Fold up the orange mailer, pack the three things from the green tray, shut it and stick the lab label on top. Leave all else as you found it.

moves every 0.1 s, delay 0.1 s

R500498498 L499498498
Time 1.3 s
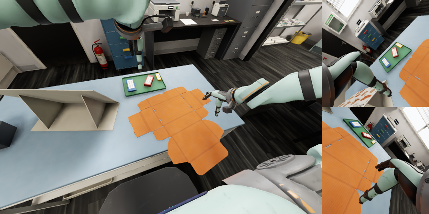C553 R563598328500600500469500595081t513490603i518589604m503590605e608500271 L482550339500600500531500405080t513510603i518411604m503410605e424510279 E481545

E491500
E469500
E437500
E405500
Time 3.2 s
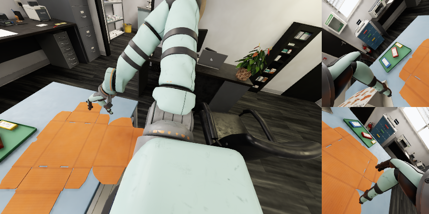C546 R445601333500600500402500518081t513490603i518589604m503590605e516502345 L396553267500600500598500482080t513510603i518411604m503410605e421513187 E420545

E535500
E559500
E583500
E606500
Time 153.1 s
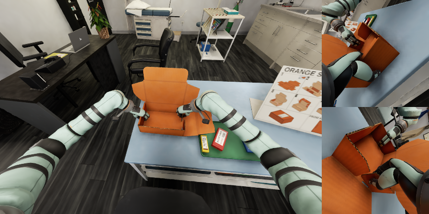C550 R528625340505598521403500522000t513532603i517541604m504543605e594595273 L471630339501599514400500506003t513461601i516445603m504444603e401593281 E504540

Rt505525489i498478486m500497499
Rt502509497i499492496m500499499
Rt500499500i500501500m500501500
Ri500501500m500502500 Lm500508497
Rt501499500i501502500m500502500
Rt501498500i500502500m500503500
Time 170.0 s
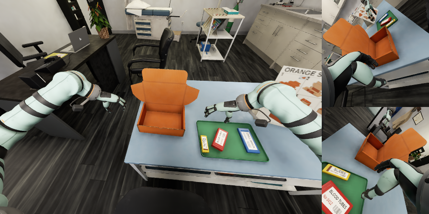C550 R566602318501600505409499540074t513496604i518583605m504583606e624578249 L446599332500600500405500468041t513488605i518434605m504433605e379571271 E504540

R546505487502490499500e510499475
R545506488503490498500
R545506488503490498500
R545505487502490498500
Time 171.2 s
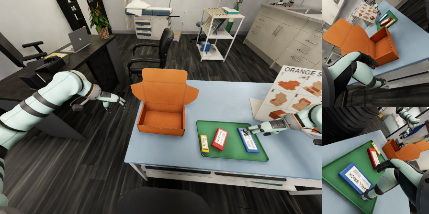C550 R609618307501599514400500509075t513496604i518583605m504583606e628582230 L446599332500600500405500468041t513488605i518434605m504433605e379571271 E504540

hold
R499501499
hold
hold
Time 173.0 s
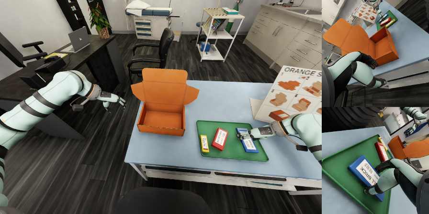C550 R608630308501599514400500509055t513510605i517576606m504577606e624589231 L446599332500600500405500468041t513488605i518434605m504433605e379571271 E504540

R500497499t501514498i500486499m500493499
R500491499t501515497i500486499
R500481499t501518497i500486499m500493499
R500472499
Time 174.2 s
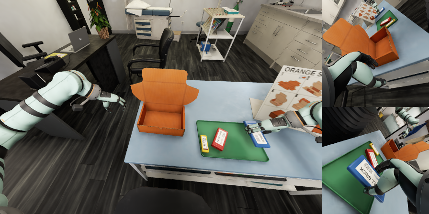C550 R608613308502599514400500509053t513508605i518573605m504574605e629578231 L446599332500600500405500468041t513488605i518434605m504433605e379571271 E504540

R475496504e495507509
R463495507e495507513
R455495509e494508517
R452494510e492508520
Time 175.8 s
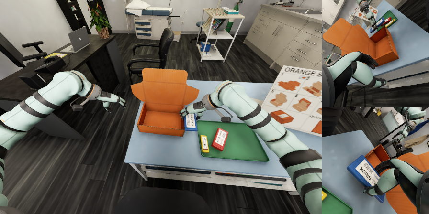C550 R529607326503599514401501511053t513508605i518573605m504574605e601588273 L446599332500600500405500468041t513488605i518434605m504433605e379571271 E504540

R452494509
R452494510
R452494510
R452494510500501501500e458498519
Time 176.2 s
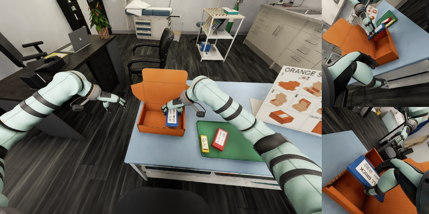C550 R508605331503599513401501511053t513508605i518573605m504574605e585586284 L446600332500600500405500468041t513488605i518434605m504433605e379571271 E504540

R454495509
R466503509
R479512508
R491521507
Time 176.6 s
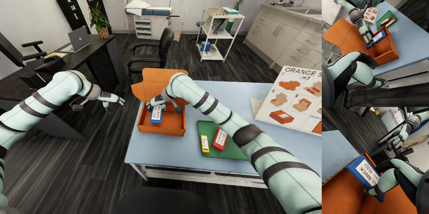C550 R492607335502599513401501512053t513508605i518573605m504574605e571586289 L446599332500600500405500468041t513488605i518434605m504433605e379571271 E504540

R499526505
R502527502
R501526500
R501526500501500500500
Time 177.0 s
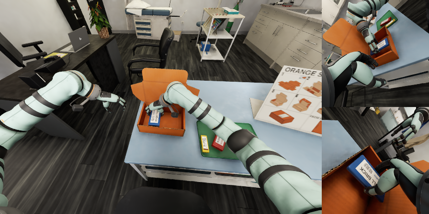C550 R491619337502599513401500512053t513508605i518573605m504574605e569592285 L446599332500600500405500468041t513488605i518434605m504433605e379571271 E504540

R501523500
R501519499
R501514498
R501510499
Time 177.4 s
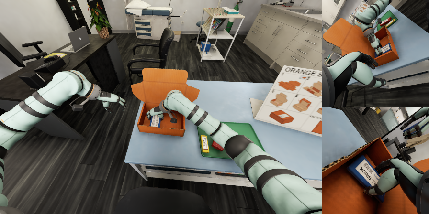C550 R492629337502599514401501512053t513508605i518573605m504574605e568596283 L446599332500600500405500468041t513488605i518434605m504433605e379571271 E504540

R501506499
R501503499
hold
R501500499
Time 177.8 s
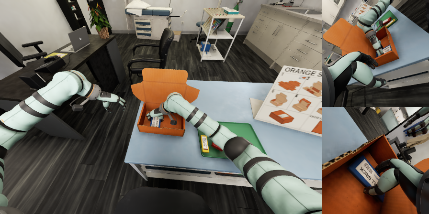C550 R491631337502599514401500512053t513508605i518573605m504574605e567596282 L446599332500600500405500468041t513488605i518434605m504433605e379571271 E504540

hold
Rt500514499i499491500m500496500
Rt500505500i500497500m500499500
Rt500499500i500501500m500501500
Rt500499500i500502500m500501500
Rt500499500i500503500m500502500
Rt500499500i500504500m500503500
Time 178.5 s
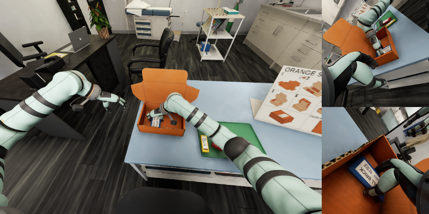C550 R491631337502599514401500512056t513505605i517574605m504575605e567597282 L446599332500600500405500468041t513488605i518434605m504433605e379571271 E504540

Rt500494500i500507500m500506500
Rt500492500i500509500
Rt500494500i501509500m500502501
Ri501507499
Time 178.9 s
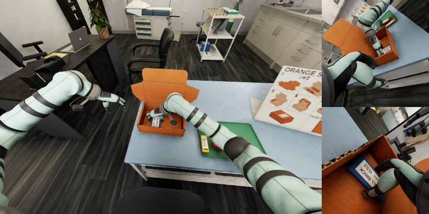C550 R491631337502599514401500512069t513499605i517581605m504581605e567597282 L446599332500600500405500468041t513488605i518434605m504433605e379571271 E504540

R501498499m500499500
R501489499i501500500
R501479498t500504501i500496501m500499500
R501472498t500512501i499490502m500496500
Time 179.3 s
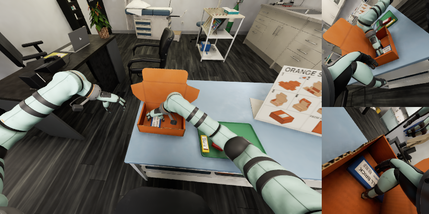C550 R492628337502599514401500512072t513498605i518585605m504580605e568595283 L446599332500600500405500468041t513488605i518434605m504433605e379571271 E504540

R500467498t500501500i499498500m500499500e500488508
R500464497t500505500i500496501m500498500e500487509
R500462496t500494499i500502499m500503500
R501463495t500495499
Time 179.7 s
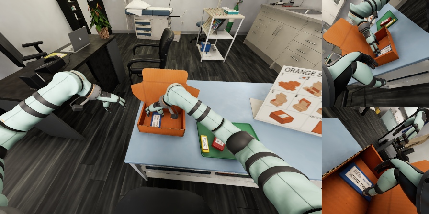C550 R491614336502599514401500512062t513504605i518579606m504578605e569589287 L446599332500600500405500468041t513488605i518434605m504433605e379571271 E504540

R502468494
R508481493500501500500
R517493492500503500500
R531499489500505500500
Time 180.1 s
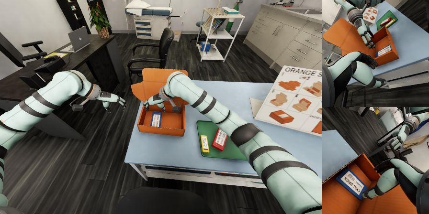C550 R494603334502599514401501513069t513499605i518580605m504580605e574585289 L446599332500600500405500468041t513488605i518434605m504433605e379571271 E504540

R541501486499506500500
R546502485499507500500e538509479
R547501484500508500500e538508476
R547501484500508500500e539505474
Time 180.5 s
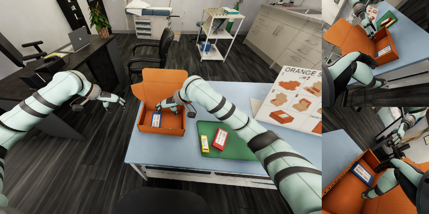C550 R511604328503599514403500523069t513499604i518580605m504580605e591589280 L446599332500600500405500468041t513488605i518434605m504433605e379571271 E504540

R547502484499507500500e538502473
R548502484499507500500e536500471
R548502484499508500500e535498468
R548501484499508499500e533496466
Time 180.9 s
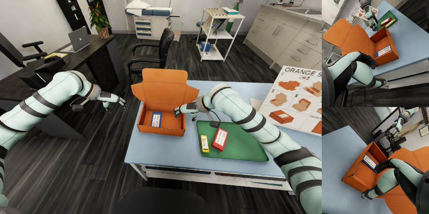C550 R532605322504599514406499535069t513499604i518580605m504580605e608589266 L446599332500600500405500468041t513488605i518434605m504433605e379571271 E504540

R548501484499508499500
R547502484499508500500
R547502484500507500500
R548502485500507499500e522493459
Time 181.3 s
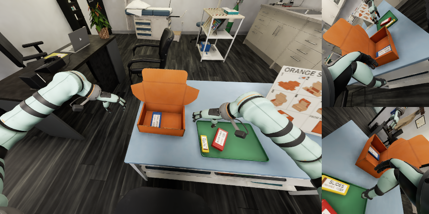C550 R553606315506599513411500546069t513499604i518580605m504580605e621586249 L446599332500600500405500468041t513488605i518434605m504433605e379571271 E504540

R546503485499508499500e517494460
R539507487499507500500
R530513490500505500500
R517522494500503499500
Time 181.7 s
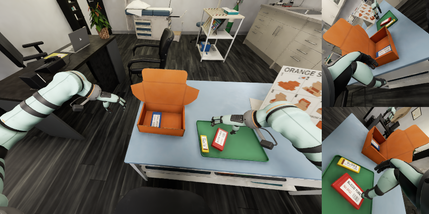C550 R571609309507599512416499554069t513499604i518580605m504580605e626585232 L446600332500600500405500468041t513488605i518434605m504433605e379571271 E504540

R506527498
R501522499
R500514499e493513497
R500507499
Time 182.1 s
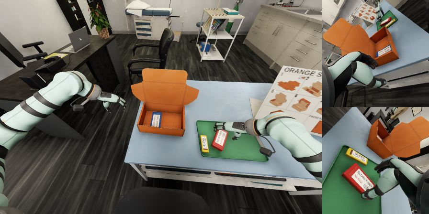C550 R574619308508599511417500556069t513499604i518580605m504580605e623590229 L446600332500600500405500468041t513488605i518434605m504433605e379571271 E504540

hold
hold
hold
R499506499t500502500i500498500m500499500
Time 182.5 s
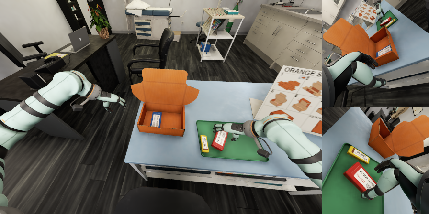C550 R574621308508599511417500556069t513499604i518580605m504580605e623591229 L446599332500600500405500468041t513488605i518434605m504433605e379571271 E504540

R498514498t500509501i500494501m500497500
R499516498500501500500t500503500i500498500m500499500
R499515499t500509501i500494501m500496500
R499513499t500497500i500502500m500499500
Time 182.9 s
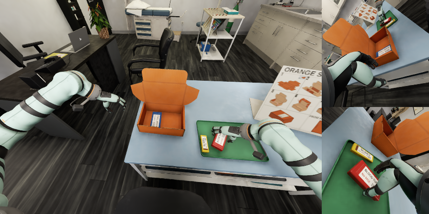C550 R573628308508599511417500556061t513504605i517576606m504578605e620595227 L446599332500600500405500468041t513488605i518434605m504433605e379571271 E504540

R500511499
R500505499t500495499m500501500
hold
Rt500502499i501498499m500495500
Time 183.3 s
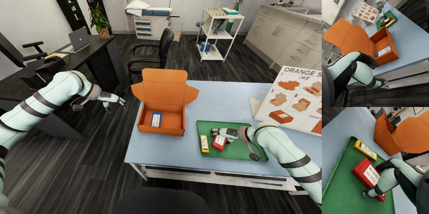C550 R573631308508599511417500557064t513501605i517577606m504578605e619597226 L446599332500600500405500468041t513488605i518434605m504433605e379571272 E504540

Rt500504500m500495500
Rt500505500i501497500m500495500
Rt500506500i500494500m500495500
Ri500493500m500495500
